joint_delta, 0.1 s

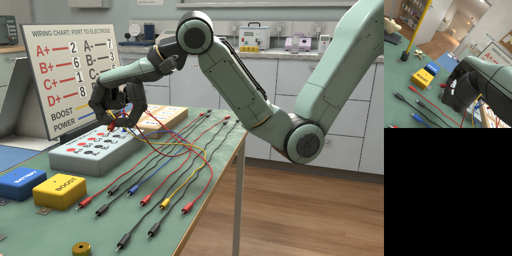R joints -34 23 117 -21 -93 18, 619 289 870, 23 4 -97, 97 10 24, 0, tips 22 42 129, 25 65 131, 8 55 76, -14 52 68. Torso joints 463. Base. Camera 235 881 1084, 31 -90 -30, -94 -33 1

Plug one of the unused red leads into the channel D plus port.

R521519477465524355500t501511495i502490494m500499500r500499500 B500500500
